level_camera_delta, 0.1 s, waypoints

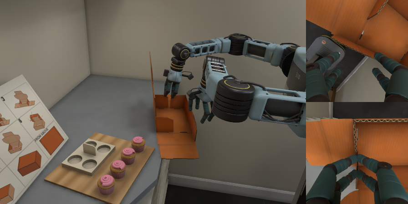R 97 521 1129, -18 98 -1, 5 0 -100, 0, tips 17 -4 130, 19 5 130, -19 5 129, -19 -4 130. L 211 501 913, -9 99 15, -48 -17 86, 67, tips 18 41 131, 19 -42 131, -19 -41 131, -19 41 131. Base. Camera 1463, 1 45 89, 100 -3 0

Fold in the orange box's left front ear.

R500508501500500498500t501503499i500493497m500494498r500507497 L498502502501500499501t500501500i500500500m500500500r500500500 B500500500
